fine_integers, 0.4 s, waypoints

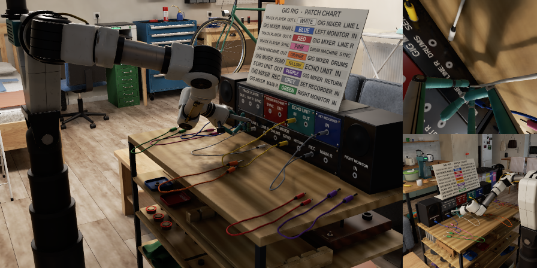R 740 -43 25, 84 -1 -54, -22 90 -37, 27, tips 0 -8 177, -38 -22 123, -3 7 175. Base. Camera -213 -1421 569, 45 84 -31, 88 -48 -2
73979,-4282,2511,-4686,21018,-2747,2699,0,-810,17724,-3771,-2171,12256,-335,733,17520,0,0,0

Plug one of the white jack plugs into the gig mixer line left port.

73557,-4156,2013,-5454,24259,-1975,1178,0,-565,17641,-3788,-2177,12240,-185,31,17299,-8,-13,-2
